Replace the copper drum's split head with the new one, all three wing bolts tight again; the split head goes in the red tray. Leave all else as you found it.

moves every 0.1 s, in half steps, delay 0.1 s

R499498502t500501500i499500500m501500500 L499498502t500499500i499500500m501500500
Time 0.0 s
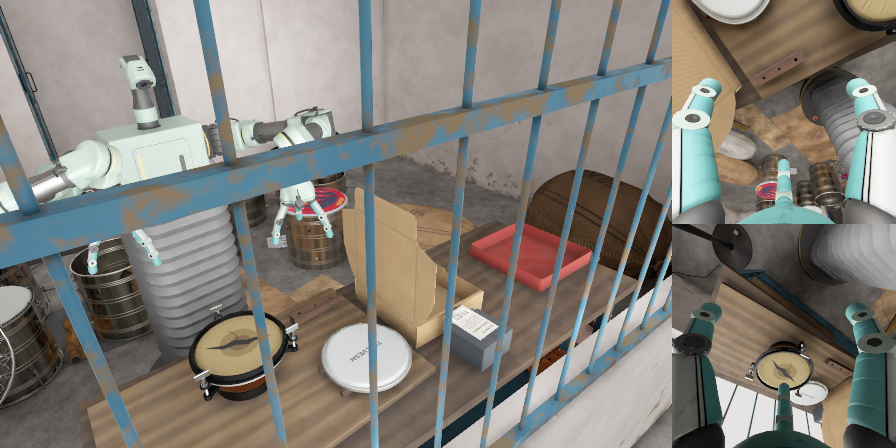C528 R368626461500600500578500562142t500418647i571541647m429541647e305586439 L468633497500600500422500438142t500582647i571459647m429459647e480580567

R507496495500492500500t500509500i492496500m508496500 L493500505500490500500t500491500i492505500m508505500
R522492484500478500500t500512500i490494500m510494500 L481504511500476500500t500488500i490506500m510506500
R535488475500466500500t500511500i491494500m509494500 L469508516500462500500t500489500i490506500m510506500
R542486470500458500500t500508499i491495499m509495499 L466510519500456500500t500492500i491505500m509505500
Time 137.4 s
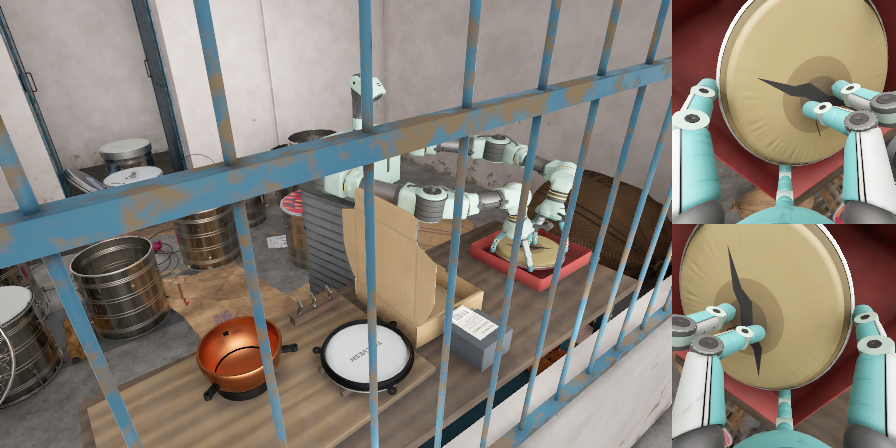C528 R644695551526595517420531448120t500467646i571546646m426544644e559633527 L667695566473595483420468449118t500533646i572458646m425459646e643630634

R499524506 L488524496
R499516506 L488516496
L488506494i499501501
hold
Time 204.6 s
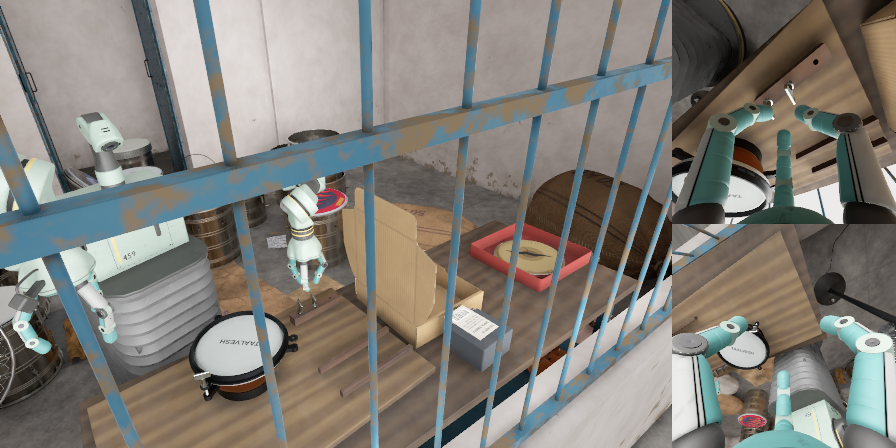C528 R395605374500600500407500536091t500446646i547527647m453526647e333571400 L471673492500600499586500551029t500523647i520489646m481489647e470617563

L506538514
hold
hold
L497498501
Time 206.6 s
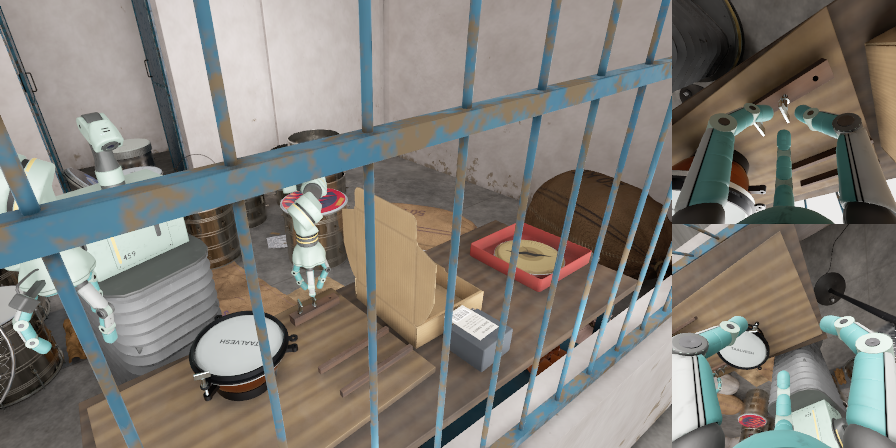C528 R395605374500600500407500536091t500446646i547527647m453526647e333571400 L472679493500600500584500555029t500523647i520489646m481489647e470620564

L490532493501522498500
L493534496
L496524498
hold
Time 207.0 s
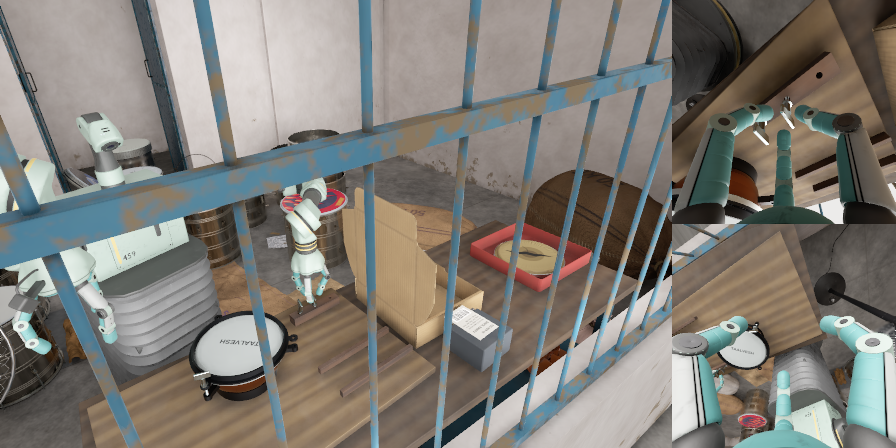C528 R395606374500600500407500536091t500446646i547527647m453526647e333571400 L471685492501600500589499546029t500523647i520489646m481489647e470623562

hold
hold
L497500501t500495500i497502500m504502500
L497504501t500494500i496502500m504503500
Lm505503500
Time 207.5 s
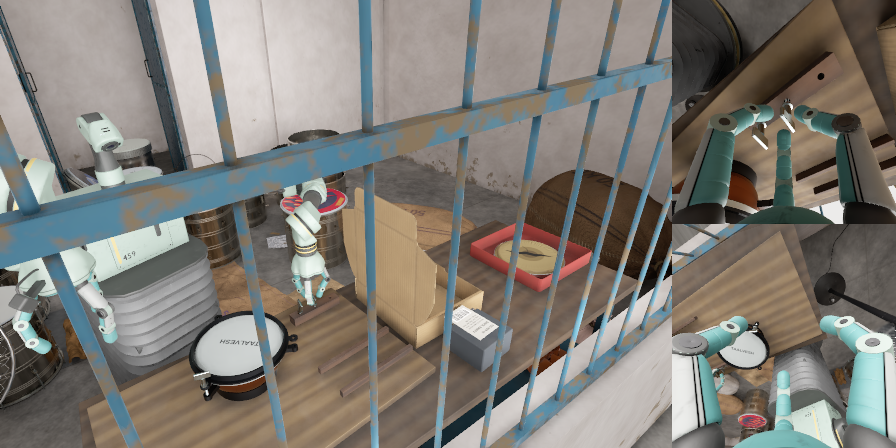C528 R395605374500600500407500536091t500446646i547527647m453526647e333571400 L471685492501600500589499547024t500519647i518490646m483490647e470623562

Lt500494500i496502500m505503500
Lt500494500i496502500m505503500
Lt500494500i496502500m505503500
Lt500494500i496503500m505503500
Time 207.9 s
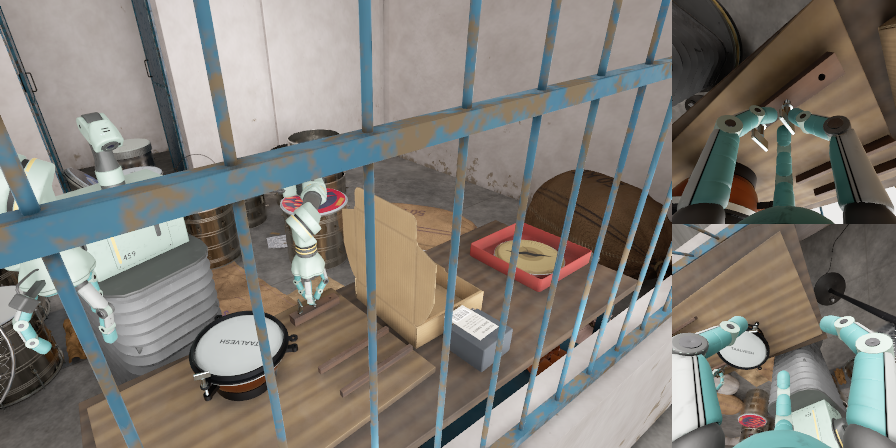C528 R395605374500600500407500536091t500446646i547527647m453526647e333571400 L471686492501600500589499547013t500513647i514492647m488493647e470623562

Lt500500499i496503500m505503499
Li496503500m506504499
Li500501500m506504499
Lt500494498i496502498m504503498
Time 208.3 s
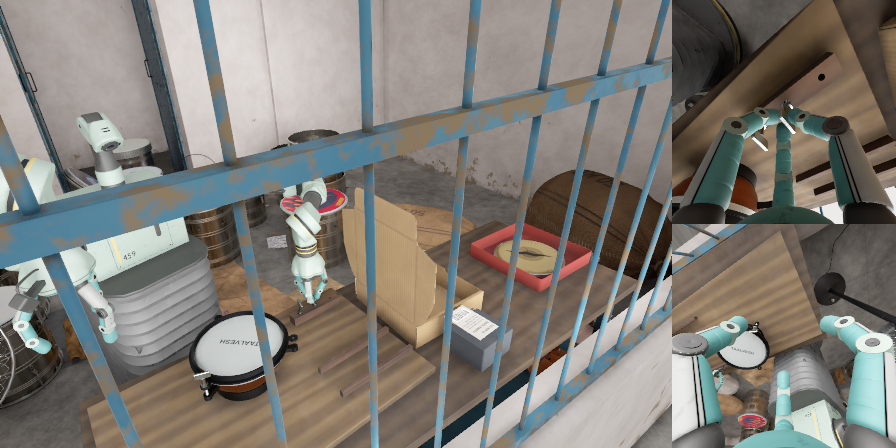C528 R395606374500600500407500536091t500446646i547527647m453526647e333571400 L471686492501600500589499547007t500514647i511494647m493495647e470623562

Lt500485493i486508491m512508491
Lt500478488i478513484m520513483
Lt500478487i477514482m523515480
hold
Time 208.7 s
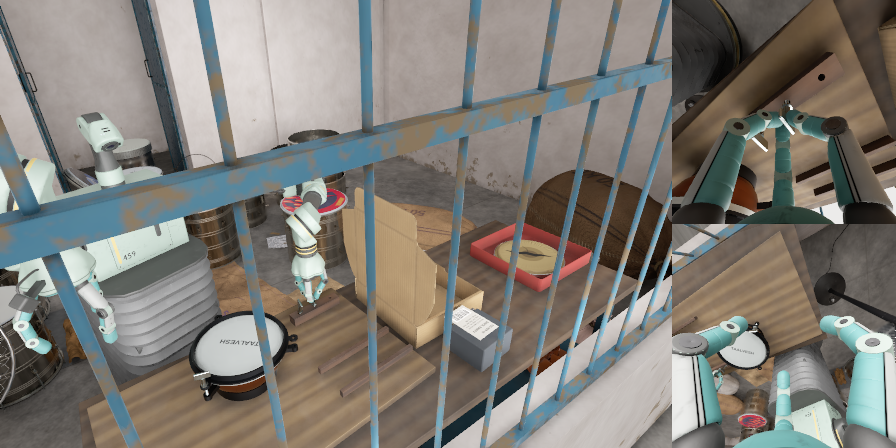C528 R395606374500600500407500536091t500446646i547527647m453526647e333571400 L471686492501600500589499547001t500511646i506495644m495495646e470624562

hold
L497480501
L497462501
L498446499
L496440494
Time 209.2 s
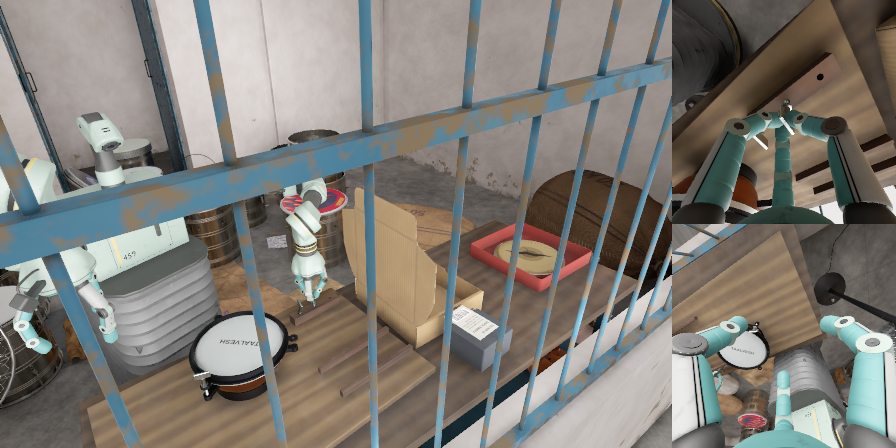C528 R395605374500600500407500536091t500446646i547527647m453526647e333571400 L471681492501600500589499546001t500510646i506495644m495495645e470621563

L494432472
L489422447
L485414420500502500500
L482410403
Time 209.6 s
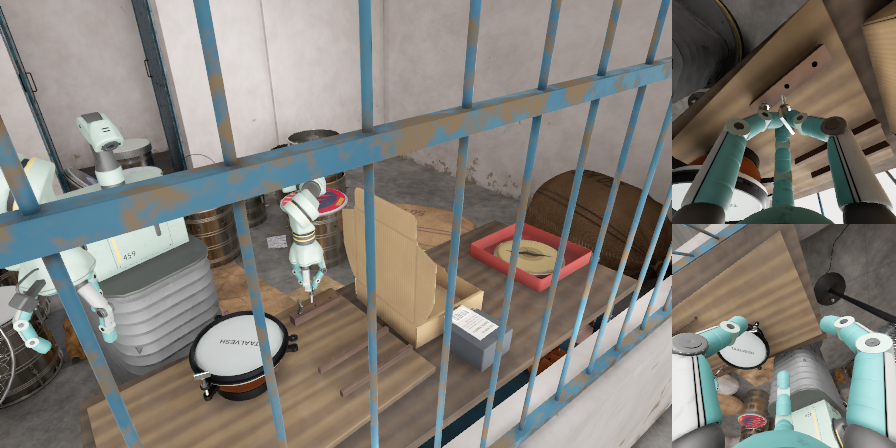C528 R395605374500600500407500536091t500446646i547527647m453526647e333571400 L470671487501600500589500546000t500510646i506495644m496495645e470614555

L479414391
L479422384501500498500
L478438376
L478456372
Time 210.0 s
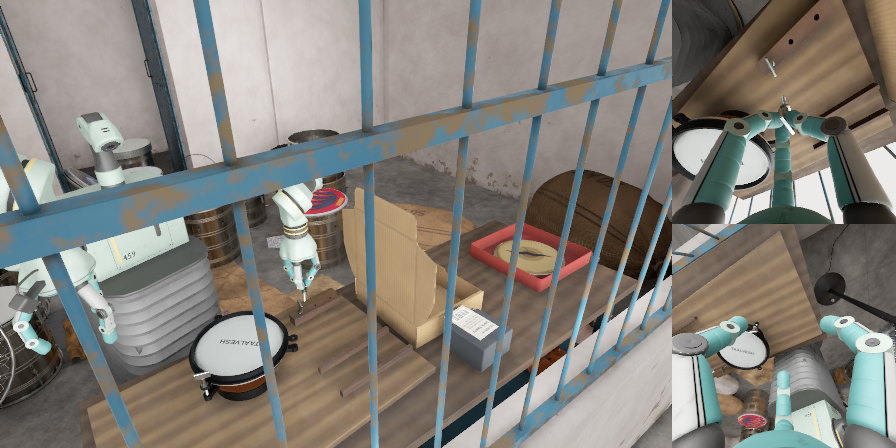C528 R395606374500600500407500536091t500446646i547527647m453526647e333571400 L466656465501600501589499546000t500510646i506495644m496495645e467605535

L477474369501502498500
L477492374
L483514401
L487532437499500497500
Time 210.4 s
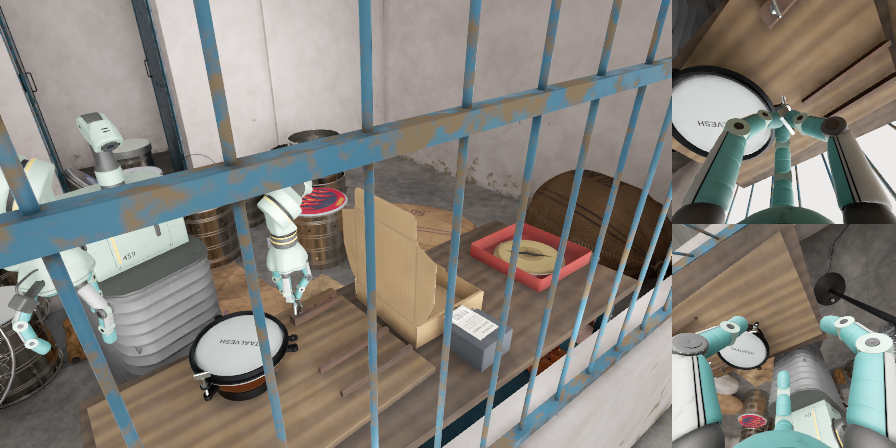C528 R395606374500600500407500536091t500446646i547527647m453526647e333570400 L463654446501600502589498545000t500510646i506495644m496495645e459603513

L496532473
hold
hold
L498498504
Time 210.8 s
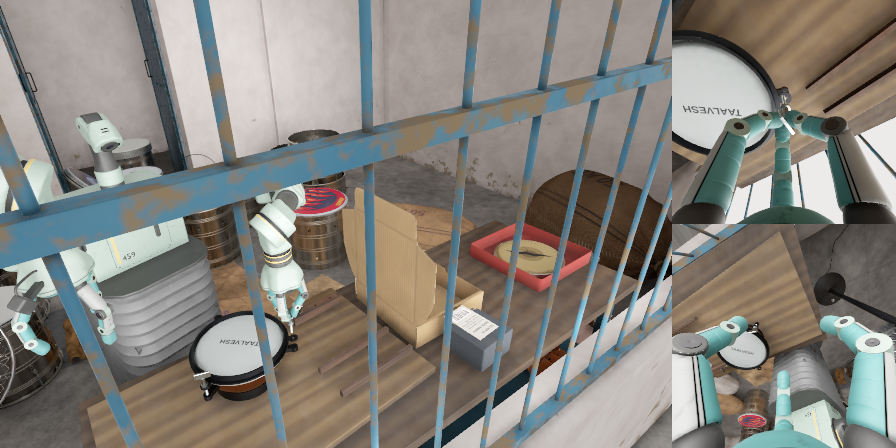C528 R395606374501600500407500536091t500446646i547527647m453526647e333570400 L462658440502600501589497545000t500510646i506495644m496495645e458605510

hold
hold
hold
hold
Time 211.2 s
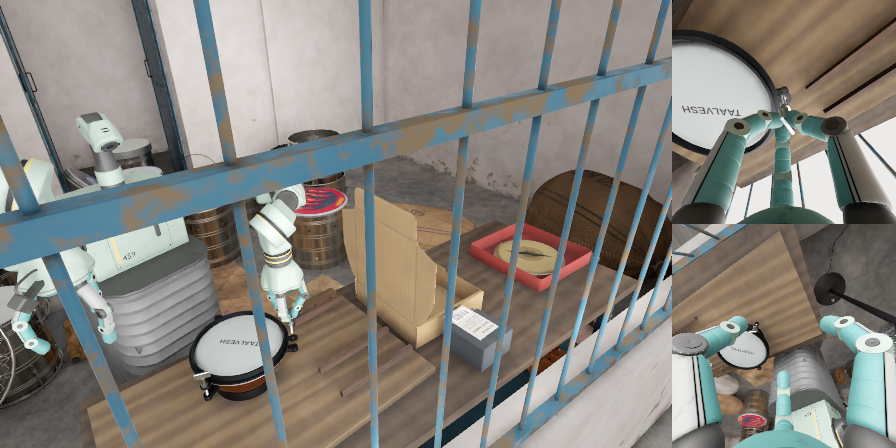C528 R394606374501600500407500536091t500446646i547527647m453526647e333570400 L462658440502600501589497545000t500510646i506495644m496495645e458605510

hold
hold
hold
L500498504m521515482
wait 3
L498498504498500499500
L498498504493500496500
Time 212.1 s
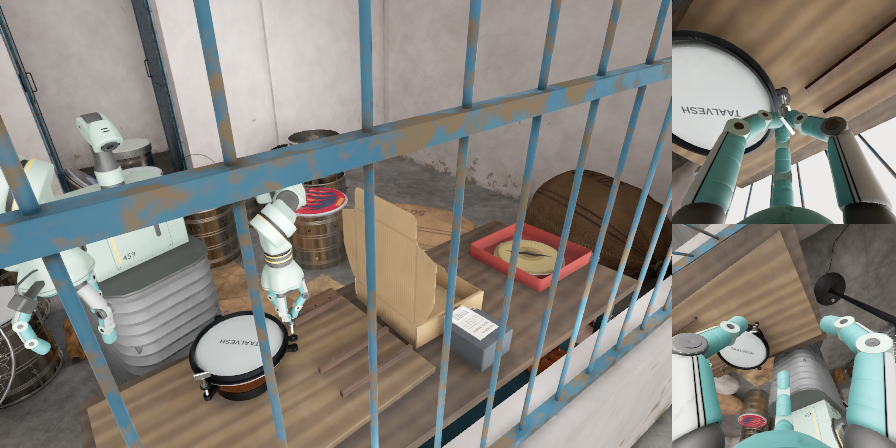C528 R394606374501600500407500536091t500446646i547527647m453526647e333570400 L462658440502600501589497545000t500511646i506495644m495495645e458606510

L497498505487500495500
L497500505483500494500
L497500505483500494500
L497502505488500494500
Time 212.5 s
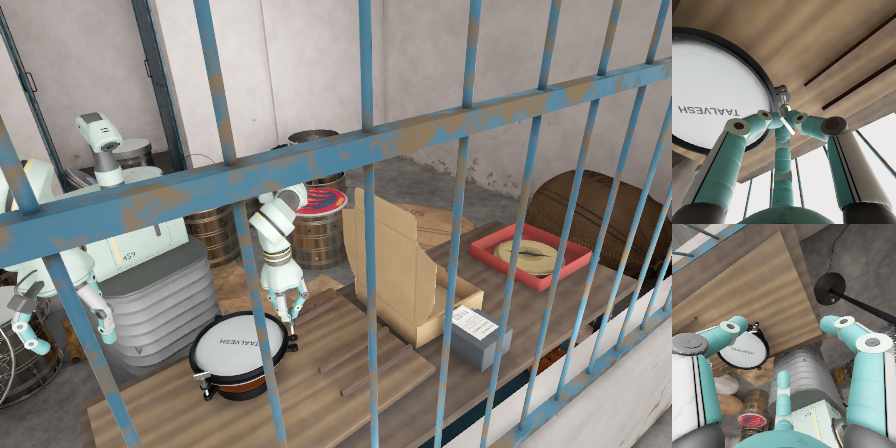C528 R394606374501600500407500536091t500446646i547527647m453526647e333570400 L462659441506600493589498545000t500511646i506495644m495495645e461608515

L498506504
L499508502
L499510502
L499508502
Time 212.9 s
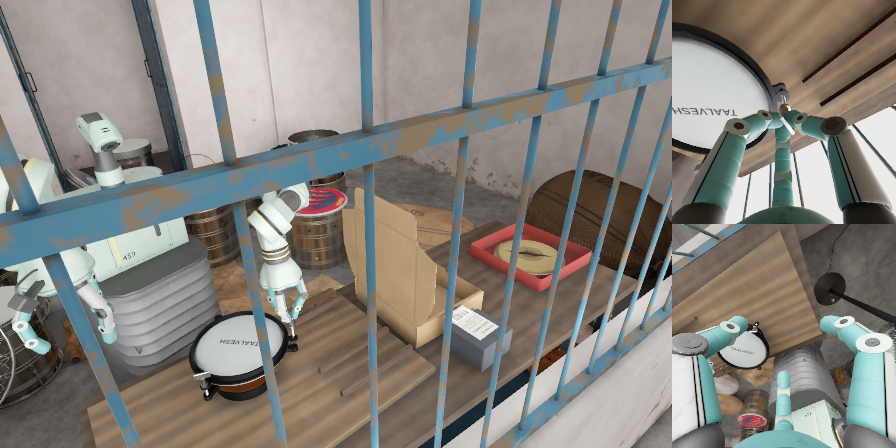C528 R394606374501600500407500536091t500446646i547527647m453526647e333570400 L462660441507599490589498545000t500511646i506495644m495495645e462609517

L498510504
L498510504
L498510504
L499510502
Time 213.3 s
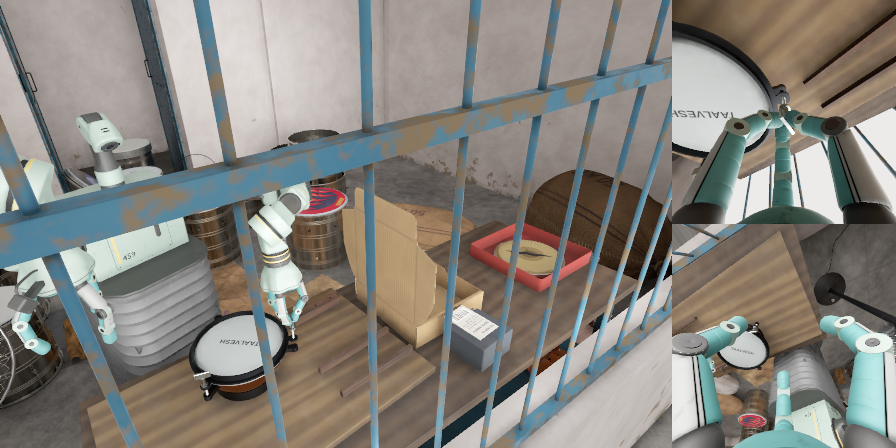C528 R395606374501600500407500536091t500446646i547527647m453526647e333570400 L462662441507599490589498546000t500511646i506495644m495495645e462611517

L499510502
L497510501
L496510503
L498510504
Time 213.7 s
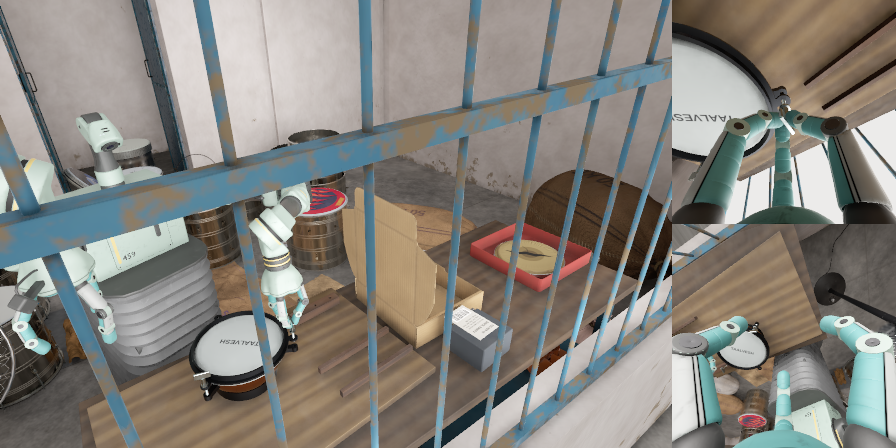C528 R395606374501600500407500536091t500446646i547527647m453526647e333570400 L462665440507599490589498546000t500511646i506495644m495495645e463612517

L498510504
L499510502
L499508502
L499506502t500479487m520515483
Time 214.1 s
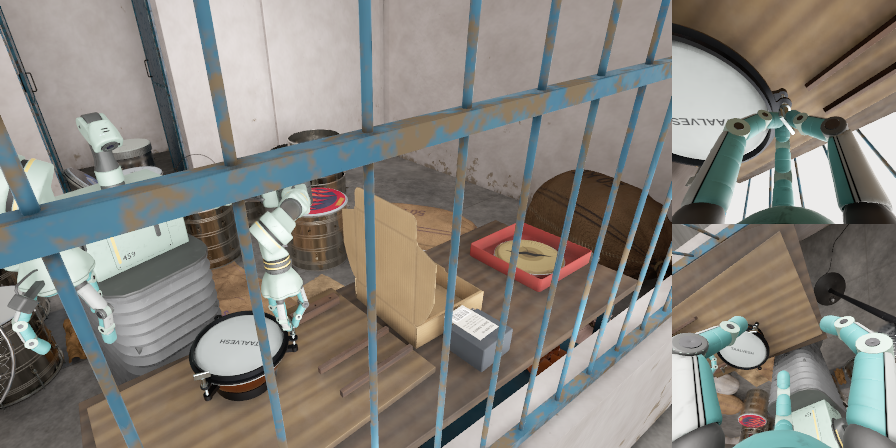C528 R395606374501600500407500536091t500446646i547527647m453526647e333570400 L462667441507599490589498545000t500511646i506495644m496495645e463614517

Lm522515481
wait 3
Lt500489494i489507493m512508492
Lt500501500i499500500m501500500
Lt500502500i501499500m499499500
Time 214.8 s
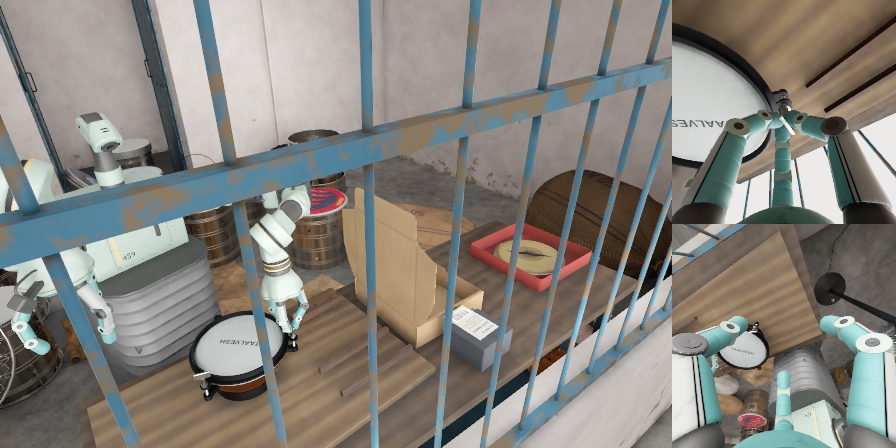C528 R394606374501600500407500536091t500446646i547527647m453526647e333571400 L462667440507599490589498546002t500511646i507495645m495495646e463614517

Lt500503500i502499500m498499500
Lt500503499i503499499m497499499
Lt500508500i507497500m490496500
Lt500516500i517492501m480491500
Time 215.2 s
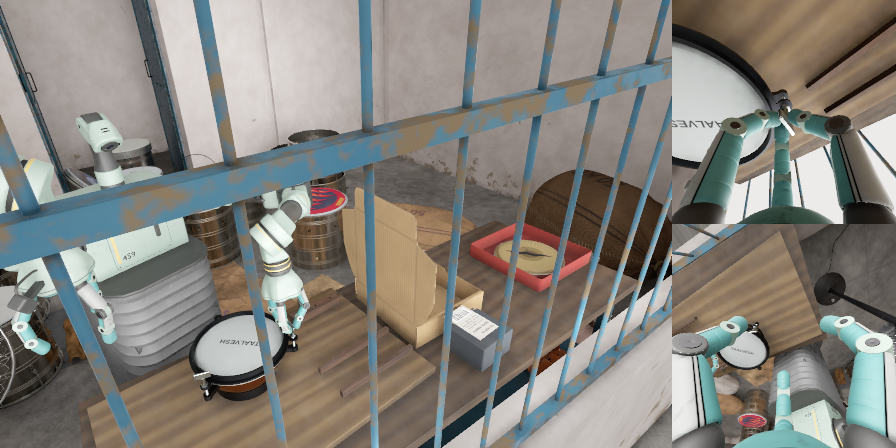C528 R395606374501600500407500536091t500446646i547527647m453526647e333571400 L462667441507599490589498546010t500515646i510493644m492492645e463614517

Lt500513501i518492502m479491500
Li511495502m488495501
Lm496499501
L497496496506500505500
